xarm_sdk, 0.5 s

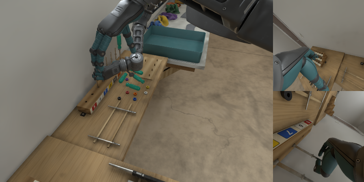R 439 -368 140, 54 -83 -12, 84 54 0, 5, tips 18 32 106, 18 61 108, 7 44 70, -10 41 62. L 514 -7 422, 0 0 -100, -100 0 0, 96, tips 15 12 123, 21 -106 124, 4 -106 125, -13 -107 122. Base. Camera 733 369 667, -46 -60 -65, -79 61 0
right.set_servo_cartesian([439.0, -368.1, 140.5, 179.1, 83.1, 122.0])
right.set_gripper_position(45)
right.move_thumb(17.9, 32.4, 106.1)
right.move_index(18.4, 61.1, 107.8)
right.move_middle(6.6, 43.8, 69.6)
right.move_ring(-9.9, 41.0, 61.7)
left.set_servo_cartesian([514.5, -6.8, 421.8, 180.0, 0.0, -90.0])
left.set_gripper_position(850)
left.move_thumb(15.1, 12.0, 123.1)
left.move_index(21.1, -105.7, 124.2)
left.move_middle(4.0, -106.3, 125.3)
left.move_ring(-12.5, -106.9, 121.6)
base.move(0.0, 0.0, 0.0)

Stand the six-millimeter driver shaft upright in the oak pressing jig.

right.set_servo_cartesian([427.1, -336.5, 142.2, 180.8, 79.5, 123.1])
right.set_gripper_position(42)
right.move_thumb(18.0, 32.3, 106.1)
right.move_index(18.5, 61.9, 107.2)
right.move_middle(6.1, 43.5, 74.5)
right.move_ring(-9.9, 40.3, 65.3)
